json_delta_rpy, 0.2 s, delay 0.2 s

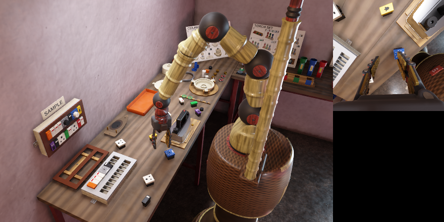R 439 90 106, 1 1 -100, -71 -70 -2, 58. Base. Camera -47 1026 1122, 35 -72 -61, -90 -44 0

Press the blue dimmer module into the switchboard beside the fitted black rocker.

{"arm": {"position": {"x": -3.4, "y": -3.3, "z": -12.2}, "rotation": {"roll": -0.1, "pitch": 0.0, "yaw": 0.7}}}
